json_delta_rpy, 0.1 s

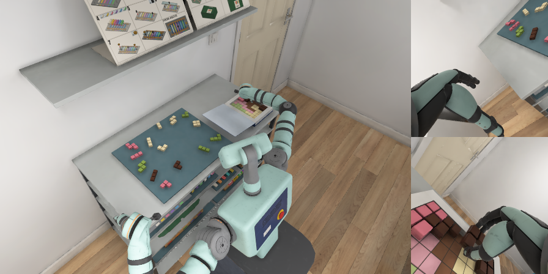R 526 -673 65, -2 -27 -96, 0 -96 27, 39, tips 13 13 104, 18 65 105, 3 65 105. L 334 418 198, 0 0 -100, -100 -10 0, 81, tips 13 10 103, 18 -89 104, 3 -90 105. Base. Camera -115 532 1134, 44 -51 -74, -73 -68 3

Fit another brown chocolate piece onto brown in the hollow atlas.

{"right": {"position": {"x": 1.0, "y": 0.0, "z": -0.6}, "grip": 0.31}, "left": {"position": {"x": 1.2, "y": 0.0, "z": -0.4}}}
